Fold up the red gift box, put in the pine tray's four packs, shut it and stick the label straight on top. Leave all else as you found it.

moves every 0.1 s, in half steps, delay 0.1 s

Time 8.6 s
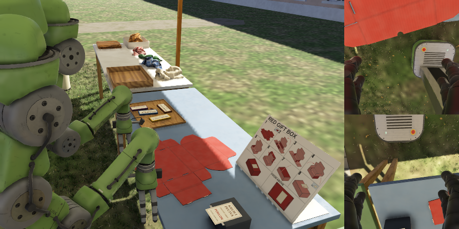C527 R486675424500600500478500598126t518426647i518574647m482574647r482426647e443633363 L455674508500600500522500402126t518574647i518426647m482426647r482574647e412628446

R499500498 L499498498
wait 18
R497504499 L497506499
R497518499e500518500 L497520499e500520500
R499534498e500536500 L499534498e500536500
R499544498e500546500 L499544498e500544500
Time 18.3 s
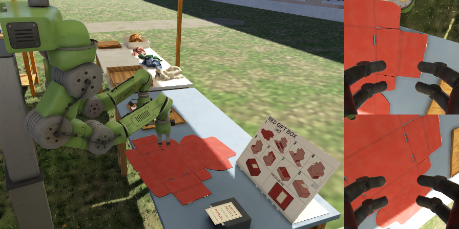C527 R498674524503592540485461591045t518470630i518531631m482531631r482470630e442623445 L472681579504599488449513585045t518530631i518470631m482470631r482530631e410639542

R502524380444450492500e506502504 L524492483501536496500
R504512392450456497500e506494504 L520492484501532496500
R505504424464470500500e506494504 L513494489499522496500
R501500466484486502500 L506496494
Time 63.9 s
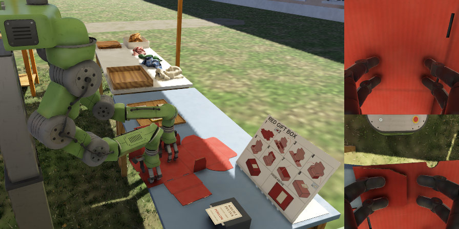C527 R483712505494599512452486587045t518469629i518530631m482531631r482471629e438633441 L503710546501600500451501587073t518544646i518455647m482456646r482545646e428637532

R520452465
R529442445
R521440429495500498500t500506500i500495500m500495500r500505500
R500440422487498492500t499503500
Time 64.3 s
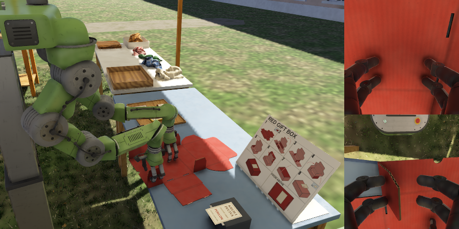C527 R487703496494599512452486587045t519469631i518530631m482531631r482470631e435631438 L503710546501600500451500587073t518544646i518455647m482456646r482544646e428637532

R484446425482498492500t499505499i500495500m500495500r500505500 Li500498500
R481454435482500492500t500503500i500495500m500495500r500505500e463482468
R485468457485500495500i500495500m500495500r500505500e475492477
R493484479t500503500i500495500m500495500r500505500e490498491 Li500498501
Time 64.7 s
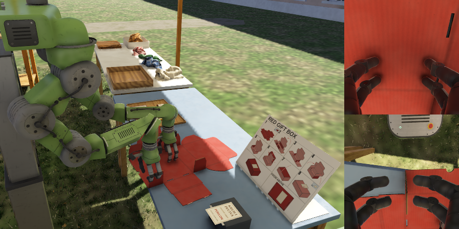C527 R484692481500600502451498587033t518475631i518524631m482525631r482476631e427626431 L503710546501600500451500587073t518544646i518455646m482456646r482545646e429637532

Rt500503500i500495500m500495500r500505500e499500498
Rt500504500i500495500m500495500r500505500
Rt500504500i500495500m500495500r500505500 Lm500500501r500499501
Rt500504500i500495500m500495500r500505500
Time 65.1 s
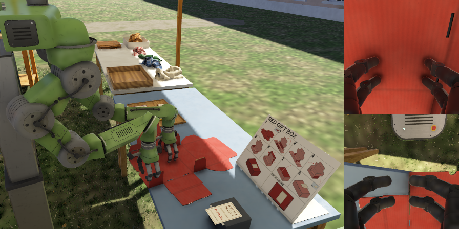C527 R484691480500600500451500587023t518479631i518518631m482519631r482482631e426626430 L503710546501600500451500587073t518544646i518455646m482456646r482545646e428637532

Rt500504500i500495500m500495500r500505500
Rt500504500i500495500m500495500r500505500
Rt500504500i500495500m500495500r500505500 Lm500499500
Rt500505500i500495500m500495500r500505500 Li500499501
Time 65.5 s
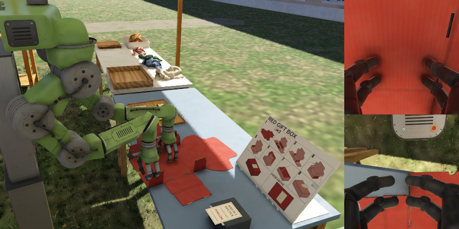C527 R484691480500600500451500587013t518484631i518512631m482513631r482488631e426626430 L503710546501600500451500587073t518544646i518455646m482456647r482544647e428637532

Rt500505500i500494500m500495500r500505500
Rt500505500i500494500m500495500r500505500
Rt500505500m500495500r500505500
R496508499t500505500m500496500 L493512498501508504500
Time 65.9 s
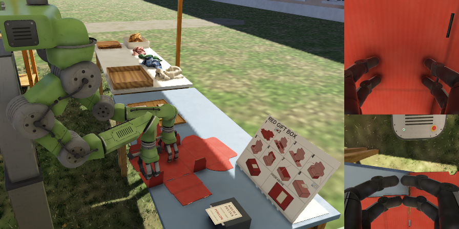C527 R484691480500600500451500587000t518490631i518506631m482508631r482493631e426626430 L503710546501600500451500587073t518544646i518455646m482456647r482544647e428637532

R485528493t500505499e487520488 L496496495501530504500e501498497
R474548486t500504497i500493496m500493496r500507496e480526480 L500484489501554502500e499496498
R469554484t500502498i500495497m500495497r500506497 L517480477500568500500
R469548484t500502498m500495497r500505497 L531484468500572500500i500501500r500500499
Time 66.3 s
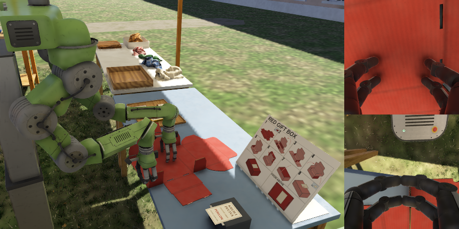C527 R481698478500600499451500587000t518493631i518505631m482506631r482494632e424629428 L504708545500600500475499597074t518544646i518454647m482455647r482544647e428637531

R481528488 L537492461500572500500m500501500
R492508496t500502498 L538496459500572500500i500501499
Ri500497498m500496497r500504497 L541498460500572500500r500501500
L540498462500570500500
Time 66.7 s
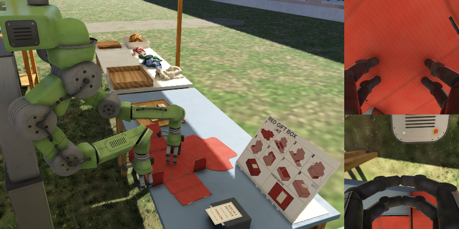C527 R477703476500600499451500587000t518492631i518505631m482506631r482494632e421630425 L512707536500600501528499596073t518544646i518455647m482456647r482544646e436633529

L534502465499562498500
Rt500502499 L524512472499550498500
Rm500497498r500503498 L512524485501528497500
Rt500501499 L502528495
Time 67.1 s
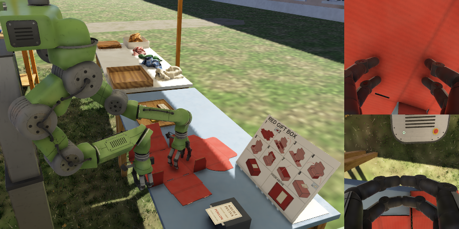C527 R477703476500600499451500587000t518492631i518505631m482506631r482494631e421630425 L519709530500600501565500576073t518544646i518455646m482456647r482544647e444627526

hold
L496514499i500501501m500500501
Ri500498498
Rm500497498r500503498
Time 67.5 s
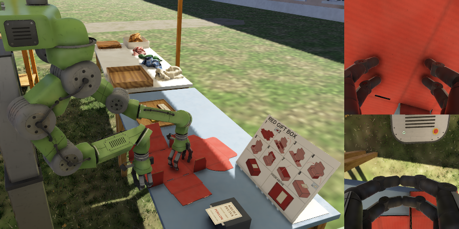C527 R477703476500600500451500587000t518492631i518504631m482507631r482494631e421630425 L520710529500600500566499575073t518544646i518455646m482456646r482545647e446625526

hold
Li500502501
R508510504r500502498
R515524507m500498498
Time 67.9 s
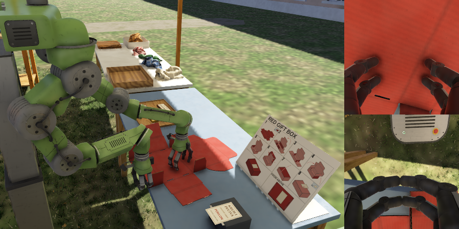C527 R477703477500600500451500587000t518492630i518505630m482507631r482494631e421630425 L520710529500600500566500575073t518544646i518455646m482455646r482544646e447625526

R520522510502500499500
R521508512 Li500502501m500500501
R519490512
R519474512
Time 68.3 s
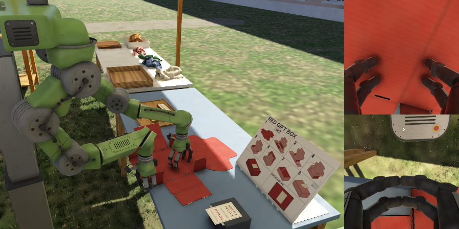C527 R481706478500600500451500587000t518492630i518505630m482507630r482494630e424632428 L520710529500600500566500575073t518544646i518455646m482455646r482544646e447625526

R525466517 Li500503501
R533464520
R538466523e529504528 L494516500502498499500e492506496
R542468528500500500500 L492516501i500500501
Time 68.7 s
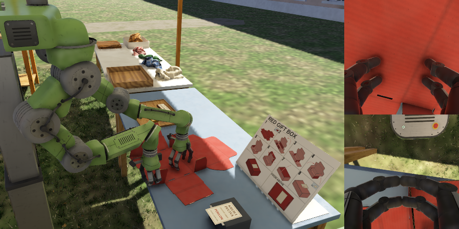C527 R486700481500600500451500587000t518492630i518505630m482507630r482494630e427631431 L520710529500600500566500575071t518544646i518458647m482458647r482545647e447625526

R545474531 Li500499501m500497501
R549482531
R551490531 Li500498501m500496501
R551498529r500502499
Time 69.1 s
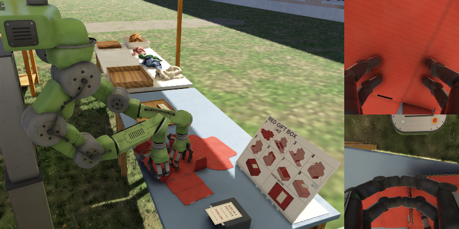C527 R495695487500600501451500587000t518492630i518505630m482506629r482494630e435632438 L520710529500600500566500575070t518544646i518458647m482458647r482545647e447624526

R548506527496500506500m500499500 Li500497501m500495500
R545510526490500514500 L492514501t500498499i500499499m500497499r500499499
R538512523488500519500 L488494502502506499500t500493492i500505491m500505491r500493491
R529514517488500521500 L482466504502516499500t500490488i500511484m500511484r500488485
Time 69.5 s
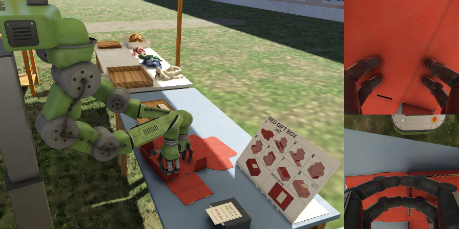C527 R505696493493600496450500587000t518492630i518505630m482506628r482493630e446631447 L520710529500600500566500575069t518543646i518458646m482457646r482544646e447624526

R516510509490500514500 L468434511501524497500t500489486i500511486m500511486r500488486
Rt500501499r500502499 L436422518502530499500t500491491i500510491m500510491r500490491
L414424520502534499500i500510497m500510497r500490497
R493504498500500500500m500500501 L408430516501534502500i500506499m500506499r500494499e423538504
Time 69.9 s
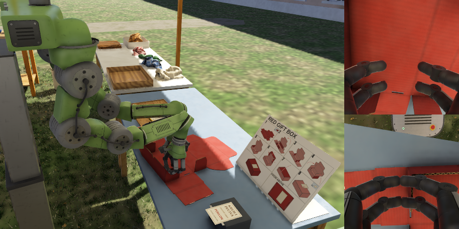C527 R509697495485599492451500587000t518492630i518505630m482506628r482493630e456628454 L511698532501600501579498561042t518530631i518471631m482471631r482529631e435632526

R495504498 L410454492499526503500t500497499i500505500m500505500r500495500
L412484461t500494500i500503500m500504500r500496500
L419502444t500496500i500501500m500501500r500499500
L430508442t500492498i500509496m500509496r500491496
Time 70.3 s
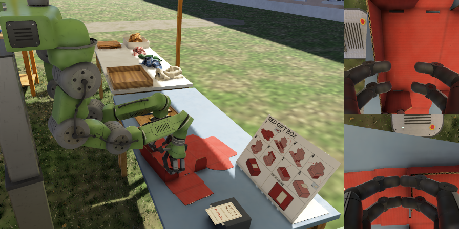C527 R509697495485599492451499587000t518492630i518505630m482506628r482493630e456629454 L492690528502600500587498549031t518525631i518477630m482477631r482523631e417640525

L456506460t500499500i500501500m500501500r500499500
L481502483t500497499i500506498m500506498r500494498
Lt500501501i500497502m500497502r500503502
L498500501
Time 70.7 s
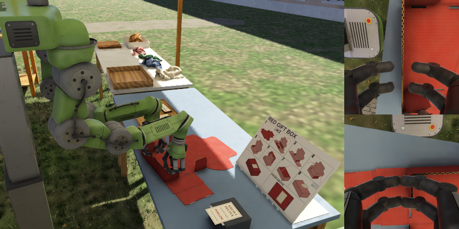C527 R509697494485599492451499587000t518492630i518505630m482506628r482493630e456629454 L485691521501600501587499549023t518521630i518482629m482482629r482518629e408642523

hold
hold
L499518498
L504538499501498502500
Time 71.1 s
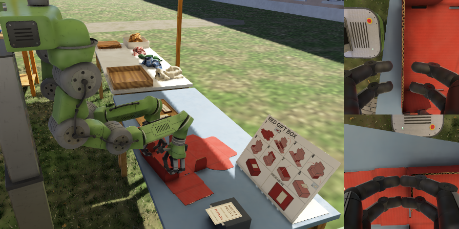C527 R509697494485599492451499587000t518492630i518505630m482506628r482493630e456629454 L485691521501600500587499549026t518521630i518479630m482479630r482521631e409642523

L504546499501496502500
L504542499t500496500i500503500m500503500r500497500
L502526499500498500500t500494500i500505500m500505500r500495500
hold
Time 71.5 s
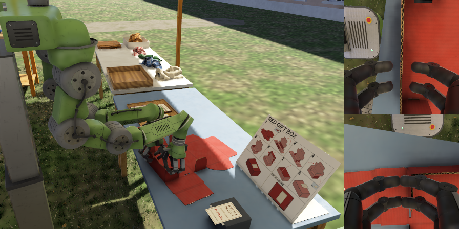C527 R509697494485599492451499587000t518492630i518505630m482506628r482493630e456629454 L486701521499600500586500551023t518520631i518480630m482480631r482520631e410643523

Lt500496500i500505500m500505500r500495500
Li500505500m500505500r500495500
Lt500498500i500505500m500505500r500495500
Rr500502499 Lt500497500i500505500m500505500r500495500
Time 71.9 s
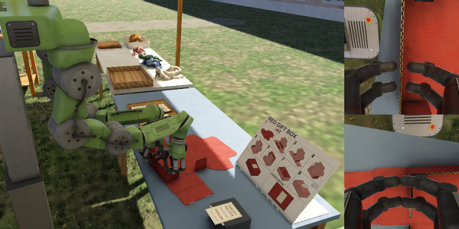C527 R509697494485599492451499587000t518492630i518505630m482506628r482493630e456629454 L486701521499600500586500551012t518515631i518486630m482486631r482514631e410643523

Lt500497500i500505500m500505500r500495500
Lt500496500i500505500m500505500r500495500
Lt501496500i500505500m500505500r500495500
Lt501496500i500499500m500500499r500495500
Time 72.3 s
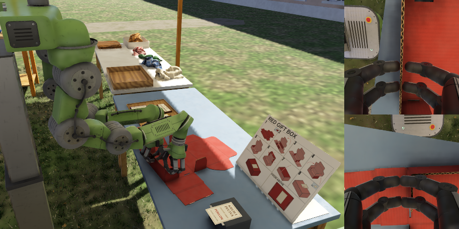C527 R509697494485599492451499587000t518492630i518505630m482506628r482493630e456629454 L486701521499600500586500551004t518511631i518491631m482491631r482508631e410643523

Lt500496500i500499500m500499500r500499500
Lt500496499r500500499
Lt500497498i500507497m500507497r500493496
L497500499t500491493i500518488m500518488r500482488
Rm500500501 Lt500485487i500527479m500527479r500474479
Lt500483486i500527477m500527477r500472476
